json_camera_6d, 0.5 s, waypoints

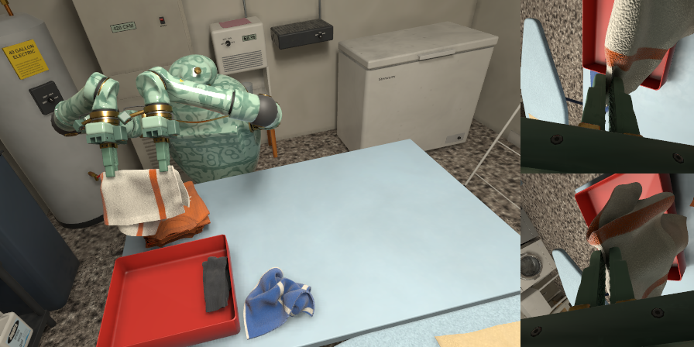R -379 -3 824, 11 99 2, 6 -3 100, 7. L -242 -16 818, 11 99 2, 8 -2 100, 6. Base. Camera 1584, -12 -79 -60
{"right": {"position": [-0.379, -0.003, 0.824], "rotation": [-0.991, 0.112, 0.068, 0.065, -0.030, 0.997], "gripper": 0.007}, "left": {"position": [-0.242, -0.016, 0.818], "rotation": [-0.991, 0.105, 0.079, 0.077, -0.025, 0.997], "gripper": 0.006}, "base": [0.000, 0.000, 0.000]}

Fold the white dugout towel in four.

{"right": {"position": [-0.379, -0.003, 0.824], "rotation": [-0.991, 0.110, 0.072, 0.068, -0.037, 0.997], "gripper": 0.005}, "left": {"position": [-0.243, -0.016, 0.818], "rotation": [-0.991, 0.105, 0.080, 0.078, -0.026, 0.997], "gripper": 0.007}, "base": [-0.004, 0.022, 0.019]}
